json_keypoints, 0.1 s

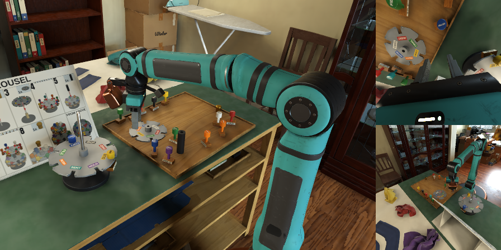R 616 108 946, 0 1 -100, -72 69 0, 42. Camera -179 600 1523, 62 -58 -53, -65 -76 7
{"arm": {"points": [615.8, 107.0, 1066.3, 638.3, 86.4, 946.2, 593.8, 129.0, 946.4]}}

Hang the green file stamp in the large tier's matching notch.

{"arm": {"points": [592.5, 27.4, 1057.0, 614.9, 6.9, 936.9, 569.0, 48.0, 937.1]}}
